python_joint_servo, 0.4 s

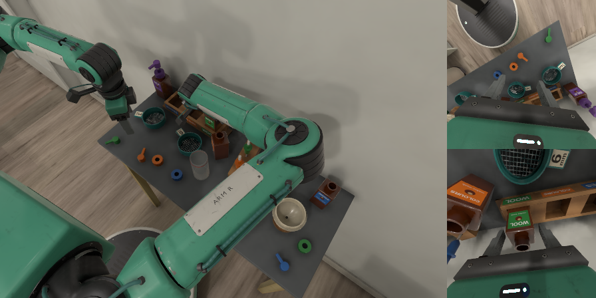R joints 99 23 -114 97 -108 67 -92, 656 -79 880, 37 -5 -93, 14 99 0, 74. L joints 95 32 -85 122 98 -94 44, 437 78 1004, -1 0 -100, 73 69 0, 70. Torso joints 594. Base. Camera 175 -392 1617, 44 25 -86, 49 -87 0
right.servo_j([1.726, 0.401, -1.982, 1.688, -1.879, 1.164, -1.605])
right.gripper.move(0.074)
left.servo_j([1.659, 0.562, -1.489, 2.136, 1.705, -1.642, 0.766])
left.gripper.move(0.070)
torso.move(0.594)
base.move(0.000, 0.000, 0.000)

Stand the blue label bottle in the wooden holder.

right.servo_j([1.785, 0.411, -1.969, 1.706, -1.822, 1.190, -1.626])
left.servo_j([1.660, 0.562, -1.489, 2.137, 1.706, -1.642, 0.766])
